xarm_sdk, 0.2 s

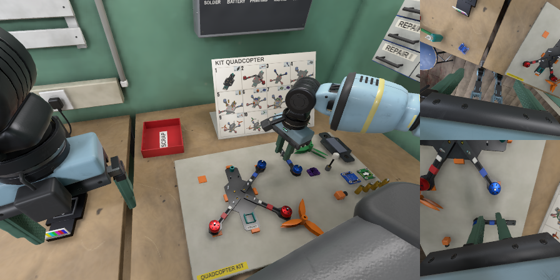R 462 -428 906, 1 -1 -100, 100 6 1, 26. L 359 68 1097, 0 0 -100, 0 -100 0, 110. Base. Head -25 43. Camera 163 -35 1369, 66 -31 -68, -42 -91 0
right.set_servo_cartesian([461.6, -428.1, 905.9, 179.5, 0.8, 93.5])
right.set_gripper_position(197)
left.set_servo_cartesian([359.4, 67.9, 1097.1, 180.0, -0.1, 0.1])
left.set_gripper_position(850)
base.move(0.0, 0.0, 0.0)
head.move(-24.9, 43.1)

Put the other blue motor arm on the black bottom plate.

right.set_servo_cartesian([461.1, -443.9, 904.7, 180.1, 1.2, 115.5])
left.set_servo_cartesian([359.5, 67.9, 1096.9, 180.0, -0.1, 0.1])
base.move(0.1, 0.0, 0.0)
